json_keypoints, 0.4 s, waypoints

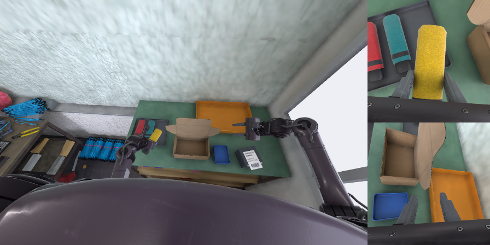R 495 -238 266, 32 61 -73, 91 4 42, 40. L 438 254 113, 45 -9 -89, -34 -94 -7, 52. Base. Head 6 57. Camera 123 7 875, 54 6 -84, 11 -99 0
{"right": {"points": [456.5, -310.2, 353.7, 467.6, -238.6, 253.5, 521.7, -236.5, 278.8]}, "left": {"points": [384.1, 265.6, 219.6, 426.2, 220.9, 110.5, 450.2, 288.0, 115.7]}, "base": [0.0, 0.0, 0.000], "head": [0.110, 0.999]}

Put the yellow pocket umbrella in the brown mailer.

{"right": {"points": [473.1, -306.7, 345.7, 480.8, -235.9, 244.6, 535.7, -233.5, 268.1]}, "left": {"points": [350.9, 246.2, 227.5, 387.2, 199.4, 118.8, 422.8, 248.9, 126.7]}, "base": [0.1, 0.1, 0.000], "head": [0.109, 0.999]}
